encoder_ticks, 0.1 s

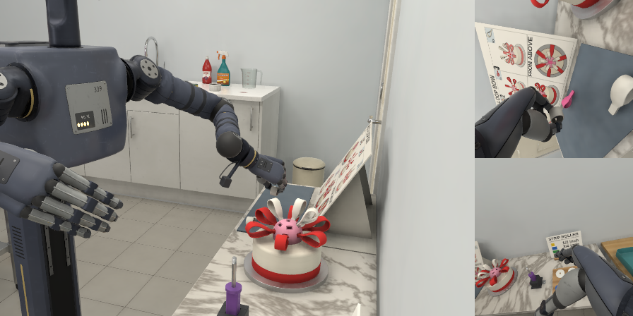R joints 50 97 -48 111 130 -39 21, 480 -342 320, 7 76 -64, 100 -9 0, 96, tips 15 -12 123, 21 106 124, 4 106 125, -13 107 122, -28 104 102. L joints 35 64 -60 126 8 -100 44, 440 398 85, -9 68 -73, -99 -10 3, 0, tips 15 -36 124, 16 -58 125, 6 -44 69, -10 -41 61, -21 -39 56. Torso joints 703. Base. Camera 928 -715 545, -47 84 -29, 87 49 2
2613,3157,1504,3312,3529,1606,2292,96,15,-12,123,21,106,124,4,106,125,-13,107,122,-28,104,102,2444,2774,1360,3476,2141,913,2553,0,15,-36,124,16,-58,125,6,-44,69,-10,-41,61,-21,-39,56,703,0,0,2048

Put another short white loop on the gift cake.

2613,3156,1505,3311,3528,1604,2294,96,15,-12,123,21,106,124,4,106,125,-13,107,122,-28,104,102,2500,2775,1391,3545,2252,877,2513,0,15,-41,123,16,-54,124,6,-44,69,-10,-41,62,-21,-39,57,702,0,0,2048
